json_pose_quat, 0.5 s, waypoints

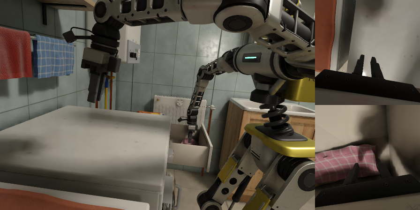R 130 -596 597, 0 2 -100, -16 -99 -2, 50. L 611 169 1017, 18 -4 -98, -19 -98 0, 20. Base. Camera 488 687 1120, -8 -97 -22, -99 7 8
{"right": {"position": [0.130, -0.596, 0.597], "rotation": [0.009, -0.997, 0.082, -0.001], "gripper": 0.050}, "left": {"position": [0.611, 0.169, 1.017], "rotation": [0.009, 0.991, -0.097, 0.089], "gripper": 0.020}, "base": [0.000, 0.000, 0.000]}

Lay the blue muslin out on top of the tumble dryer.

{"right": {"position": [0.130, -0.592, 0.652], "rotation": [0.000, -0.996, 0.086, 0.001], "gripper": 0.064}}
